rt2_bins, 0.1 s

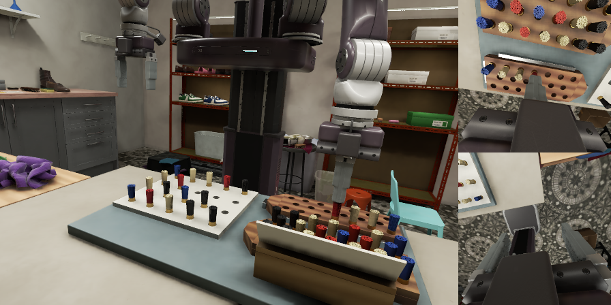R 318 -200 249, 0 0 -100, 0 -100 0, 94. L 428 365 90, 1 0 -100, 1 -100 0, 0. Base. Camera 915 362 270, -88 -39 -25, -42 91 6

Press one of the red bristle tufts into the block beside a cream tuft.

0 128 128 128 128 128 128 0 128 128 124 128 128 128 254 128 128 128
